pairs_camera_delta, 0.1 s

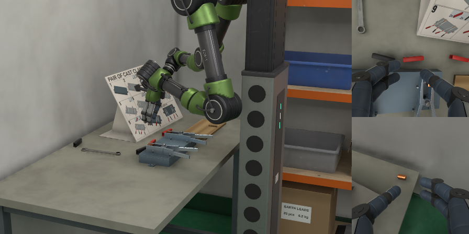R -134 -116 2799, -63 74 23, -2 -32 95, 30, tips 0 -24 146, 12 23 147, -12 23 146. L -98 4 2213, -14 87 48, 43 -38 82, 32, tips 0 25 145, 12 -24 147, -12 -24 147. Base. Camera 1549, 0 -96 -28

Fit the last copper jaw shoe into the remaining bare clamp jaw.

R: position x=-8 y=+10 z=-6 rotation rx=-0.1 ry=+0.5 rz=+0.1 grip=+1 thumb thumb_x=+0 thumb_y=+0 thumb_z=+0 index index_x=+0 index_y=+0 index_z=+0 middle middle_x=+0 middle_y=+0 middle_z=+0 | L: position x=+0 y=+0 z=+0 rotation rx=+0.1 ry=+0.0 rz=+0.0 grip=+1 thumb thumb_x=+0 thumb_y=+0 thumb_z=+0 index index_x=+0 index_y=+0 index_z=+0 middle middle_x=+0 middle_y=+0 middle_z=+1 | base forward=+0 left=+0 turn_left=+0.0
